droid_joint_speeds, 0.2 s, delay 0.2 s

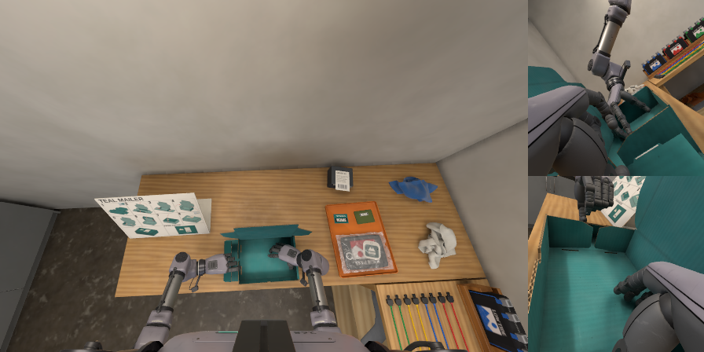R joints -27 -6 88 46 -62 -77, 142 -81 818, -23 24 -94, 55 83 8, 96, tips 15 -15 121, 26 105 125, 5 106 125, -16 107 122, -40 102 103. L joints -27 14 82 94 -77 -123, 127 136 870, 8 -59 -81, -10 80 -59, 28, tips 16 -17 108, 24 -77 110, 5 -44 74, -11 -40 66, -27 -38 59. Torso joints 706. Base. Head 0 69. Camera 216 0 1793, 36 0 -93, 0 -100 0

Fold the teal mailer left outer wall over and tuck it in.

[0.00, 0.00, 0.00, 0.00, 0.00, 0.00, 0.06, 0.000, 0.000, 0.000, 0.000, 0.000, 0.000, 0.000, 0.000, 0.000, 0.000, 0.000, 0.000, 0.000, 0.000, 0.000, -0.17, 0.22, 0.30, -0.21, 0.28, 0.23, 0.69, 0.000, 0.000, 0.000, 0.000, 0.000, 0.000, 0.000, 0.000, 0.000, 0.000, 0.000, 0.000, 0.000, 0.000, 0.000, 0.000, 0.000, 0.000, 0.00, 0.00, 0.00]
